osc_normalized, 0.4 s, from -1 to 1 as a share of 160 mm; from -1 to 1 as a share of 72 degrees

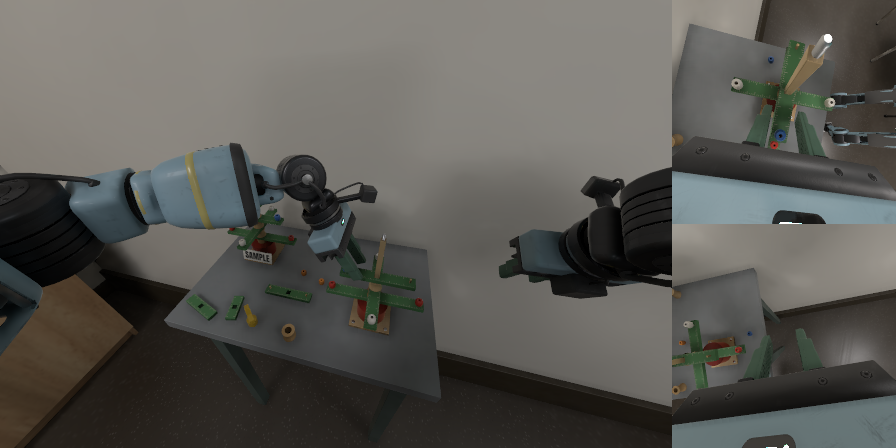R 446 -304 1008, 48 -11 -87, -21 -98 1, 34. L 508 -45 955, -14 -48 -87, -97 26 1, 34. Base. Head 0 38. Camera 209 -1 1298, 79 0 -62, 0 -100 0

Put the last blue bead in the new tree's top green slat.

[0.117, 0.161, -0.140, -0.002, -0.004, 0.200, 0.44, 0.021, 0.069, 0.273, 0.000, 0.000, 0.000, 0.39, 0.000, 0.000, 0.000, 0.000, 0.000]
